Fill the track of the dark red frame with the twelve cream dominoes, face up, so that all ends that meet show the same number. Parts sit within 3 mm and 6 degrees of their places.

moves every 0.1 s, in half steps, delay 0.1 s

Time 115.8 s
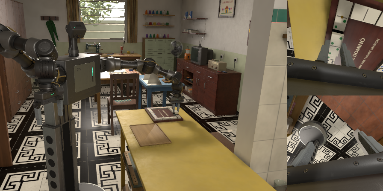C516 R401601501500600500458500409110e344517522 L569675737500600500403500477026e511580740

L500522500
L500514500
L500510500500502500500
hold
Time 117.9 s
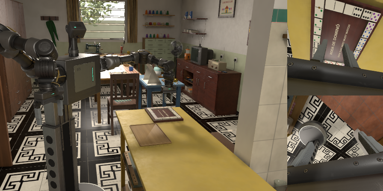C516 R401601501500600500458500409110e344517522 L551652734501600500402501478038e500565763

L488494497
hold
hold
hold
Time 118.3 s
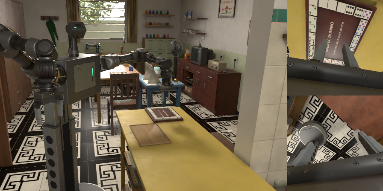C516 R401601501500600500458500409110e344517522 L547649733500600500403500478038e498563765

L500500500
hold
hold
hold
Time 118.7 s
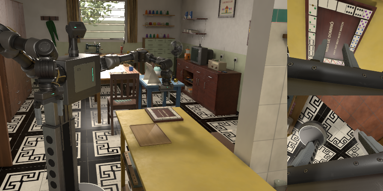C516 R401601501500600500458500409110e344517522 L547649733500600500403500478038e498563765

hold
hold
hold
hold
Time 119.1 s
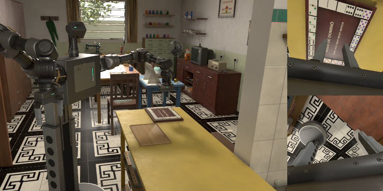C516 R401601501500600500458500409110e344517522 L547649733500600500403500478038e498563765

done
